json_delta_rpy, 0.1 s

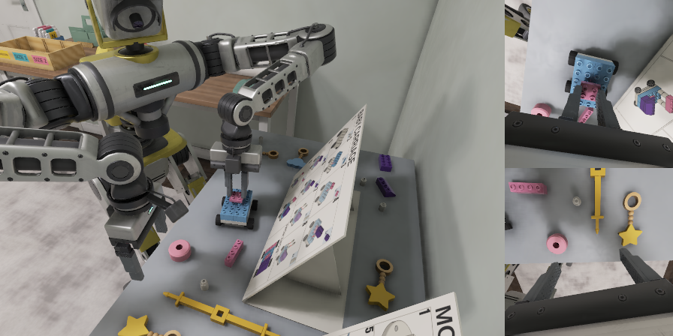R 358 -210 112, 0 0 -100, 57 -82 0, 98. L 334 36 83, 7 -10 -99, 82 57 0, 25. Base. Camera 744 -332 574, -55 57 -61, 72 70 0

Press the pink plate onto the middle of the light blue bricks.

{"left": {"position": {"x": 0.0, "y": -0.6, "z": -0.5}, "grip": 0.00}}
